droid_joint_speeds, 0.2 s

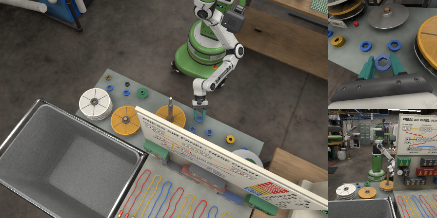R joints -97 43 99 112 -7 -62 132, 811 222 43, 70 36 -61, 45 -89 0, 44. Torso joints 384. Base. Camera 1382 263 1548, -33 -17 -93, -44 90 -1

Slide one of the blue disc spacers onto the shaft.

[0.17, 0.19, -0.33, 0.35, -0.40, -0.36, 0.19, 0.64, 0.002, 0.000, 0.000, 0.00]
